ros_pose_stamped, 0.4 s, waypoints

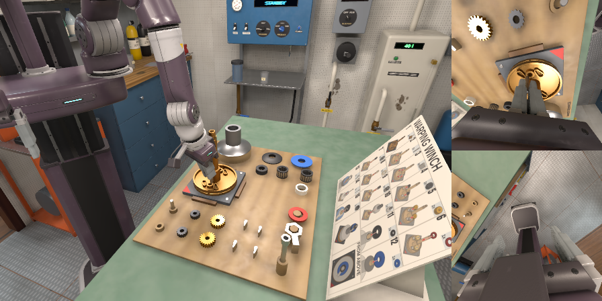R 344 -67 292, 0 0 -100, 0 -100 0, 94. L 359 356 94, -6 27 -96, -97 -24 0, 8. Base. Camera 910 112 548, -74 41 -53, 50 87 -3
right_pose: {position: {x: 0.3445, y: -0.0671, z: 0.2921}, orientation: {x: 1.000, y: 0.000, z: -0.001, w: 0.001}}
right_gripper: {position: 0.0940}
left_pose: {position: {x: 0.3585, y: 0.3561, z: 0.0937}, orientation: {x: -0.779, y: 0.611, z: 0.109, w: 0.087}}
left_gripper: {position: 0.0083}
base: {forward: 0.0000, left: 0.0000, turn_left: 0.000}

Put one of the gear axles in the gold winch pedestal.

right_pose: {position: {x: 0.3439, y: -0.0671, z: 0.2921}, orientation: {x: 1.000, y: 0.000, z: -0.001, w: 0.000}}
left_pose: {position: {x: 0.3571, y: 0.3550, z: 0.0929}, orientation: {x: -0.779, y: 0.611, z: 0.109, w: 0.088}}
left_gripper: {position: 0.0000}
base: {forward: -0.0004, left: 0.0005, turn_left: -0.001}
